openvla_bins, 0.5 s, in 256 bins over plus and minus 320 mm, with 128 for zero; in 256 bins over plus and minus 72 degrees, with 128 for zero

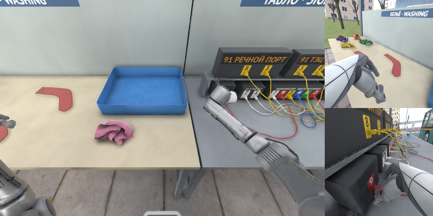R 390 -64 864, -2 11 99, 100 -3 2, 0, tips 18 39 122, 19 62 123, 7 48 68, -11 46 60. L -561 45 495, 28 12 95, 90 31 -30, 15, tips 16 -28 122, 18 -73 124, 7 -47 80, -11 -44 71. Base. Head 0 46. Camera 1434, 0 -70 -72

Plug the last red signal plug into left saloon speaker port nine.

128 125 131 128 128 128 0 128 131 126 129 125 125 128 128 128 128 128 128 128 128 128 128 128 128 38 128 128 128 128 128 128 128 128 128 128 128 128 128 128 128 128 128
